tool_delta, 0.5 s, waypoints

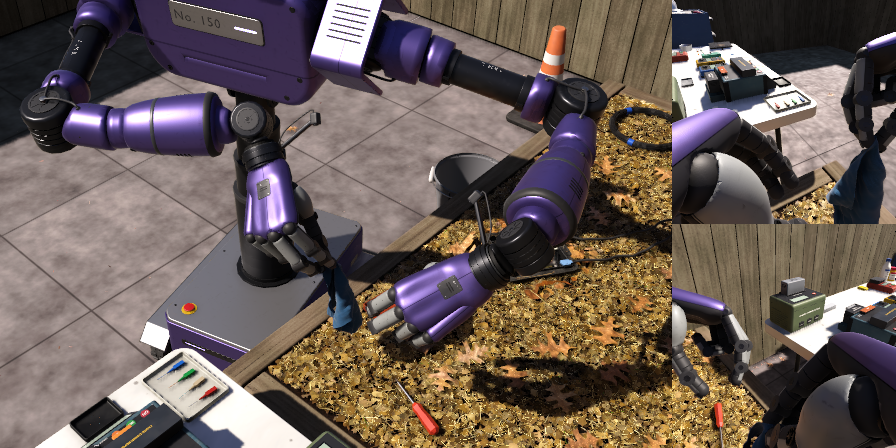R -32 1204 1347, 53 84 -10, -19 0 -98, 0, tips 26 70 218, 42 89 220, 11 90 220, -18 75 98, -39 73 89. L 117 1244 1235, -34 82 46, 81 0 59, 42, tips 26 -48 217, 41 -116 219, 11 -116 219, -17 -71 116, -37 -69 104. Camera 2066, 0 63 77, 100 0 0

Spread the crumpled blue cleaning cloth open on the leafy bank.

R500500500499500501501t502519493i497491496m499490495r500500500l501499500 L501500500500499500501t500501500i500500500m500500500r500500499l500500500
